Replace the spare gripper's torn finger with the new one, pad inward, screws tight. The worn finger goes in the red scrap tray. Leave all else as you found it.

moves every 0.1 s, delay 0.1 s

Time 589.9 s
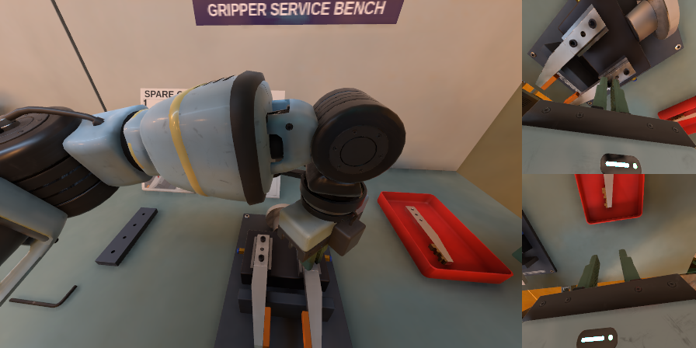C535 R590556283500600500600500499036e642531235 L519573292500600500588500547008e443528295 E500535

L501500499499560500500
L500500498500559500500e502506501
L500500499500559500500
L500500499500560500500
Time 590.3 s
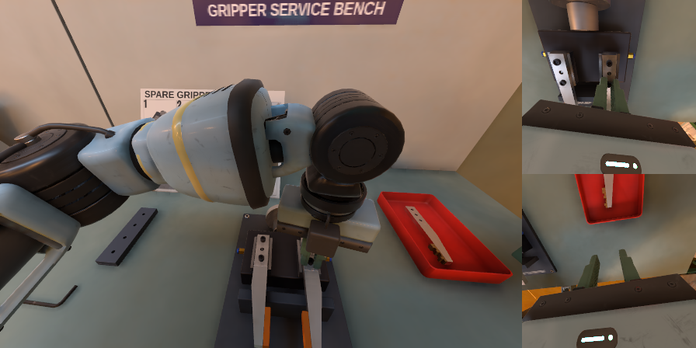C535 R590556283500600500600500499036e642531235 L520573292500600501592500460008e444532296 E500535

L500500499500560500500e500507501
L499500499500555500500
L499500499500534500500
L499500499500512501500
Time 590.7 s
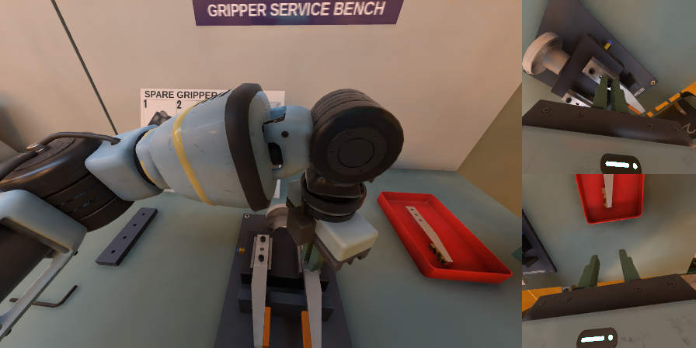C535 R590556283500600500600500499036e642531235 L520573292501600500529500404008e445535297 E500535

hold
hold
L499500499500475500510e495481497
L499500499500450500500
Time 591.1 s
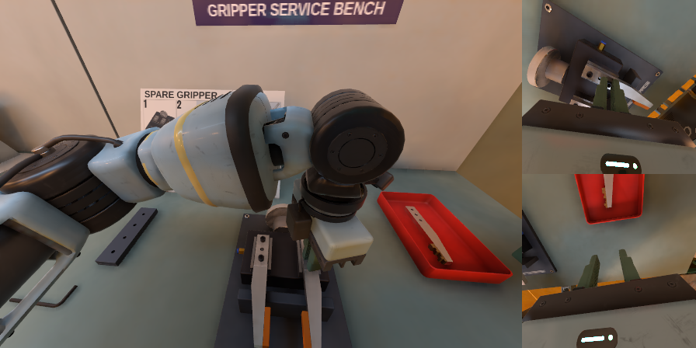C535 R590556283500600500600500499036e642532235 L520573292500600500518500402008e445536297 E500535

L499500500500441500500e496483497
L500501500499441500500
L500499501500440500500
L500500500500440500500e500488497
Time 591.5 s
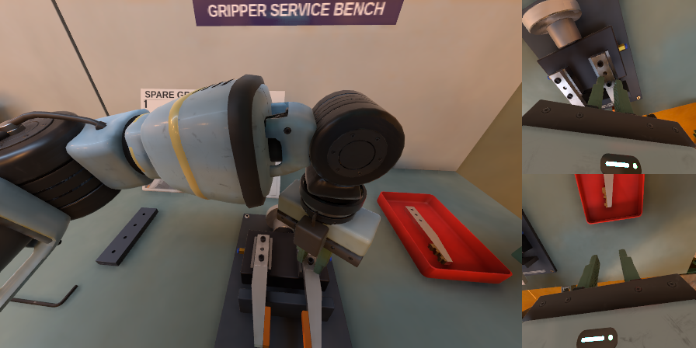C535 R590556283500600500600500499036e642532235 L520573292500600500584500445018e443528296 E500535

L500500500500441500500
L500500500499441500500
L500499500499441499500e499489497
L500500500500441500500
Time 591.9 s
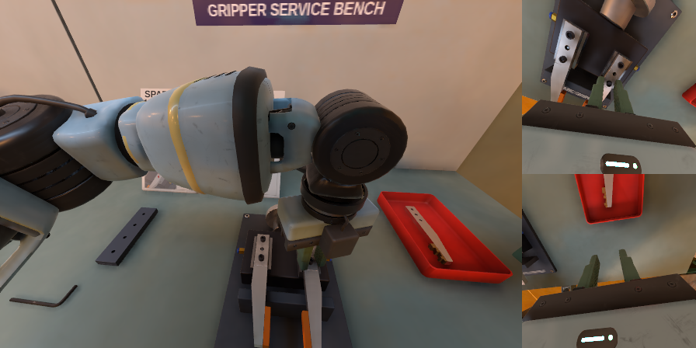C535 R590556283500600500600500499036e642532235 L520573292500600500595500531018e443524294 E500535

L500500500500444500500
L500500500500447500500
L500499500500446500500
L500500500499444500500
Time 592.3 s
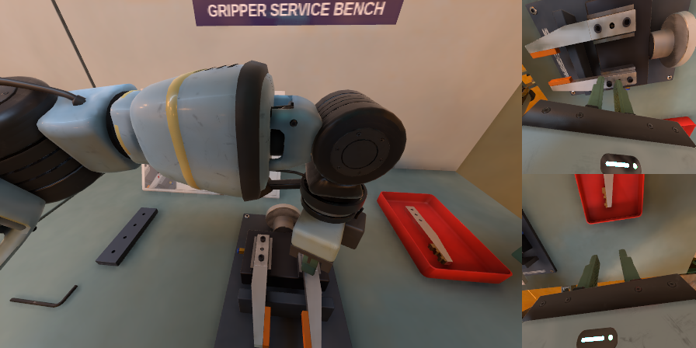C535 R590556283500600500600500499036e642532235 L520573292500600500539500592018e443519293 E500535

L500500500499441500500e500487495
L500500500500441500500
L500500500500441500500e500483493
L500500500500441500500
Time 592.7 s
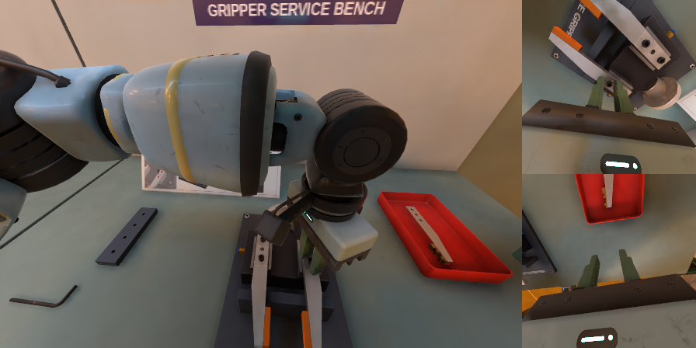C535 R590556283500600500600500499036e642532235 L520573292500600500455500589018e443514291 E500535

L500499500500441500500
L500500500500440499500e501483491
L500500500500441499500
L500500500499441500500
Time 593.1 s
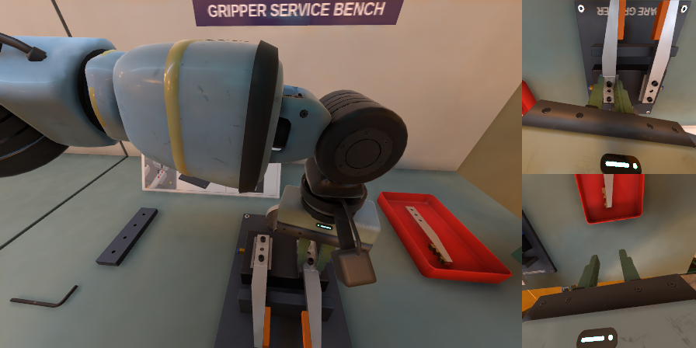C535 R590556283500600500600500499036e642532235 L520573292500600500402500520018e443507288 E500535

L500500500499441500500e505481488
L501500500500441500500
L500499499500441500500
L500500500500442500500e506481485
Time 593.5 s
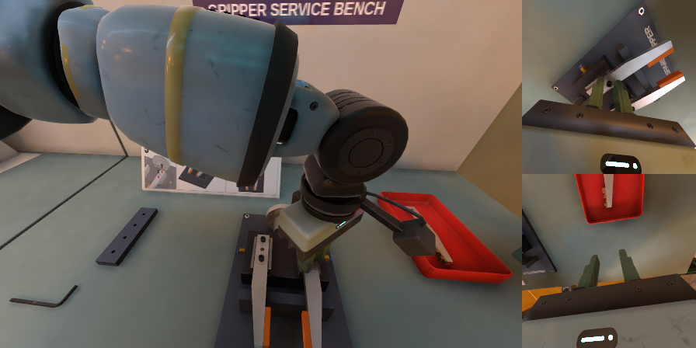C535 R590556283500600500600500499036e642532235 L520573292500600500423500436018e445499283 E500535

L500500500500459500500
L500500500500482500500
hold
hold
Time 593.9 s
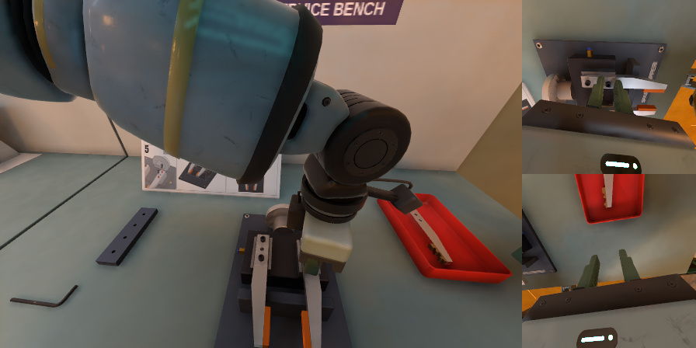C535 R590556283500600500600500499036e642532235 L520573292500600500472500404018e447494279 E500535

L500500500500526500482e491522518
L500500500500550500500e486537528
L500500501500558500500
L500500500500559500500
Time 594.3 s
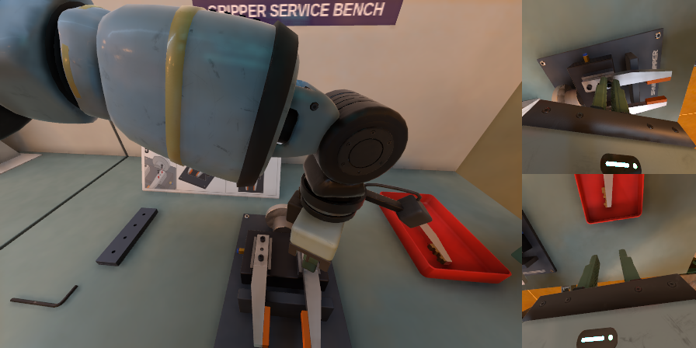C535 R590556283500600500600500499036e642532235 L520573292500600500440500420009e444502285 E500535

L500500500500560500500e496518510
L500500501500560500500
L500500501500559500500e498517508
L500500501500559500500
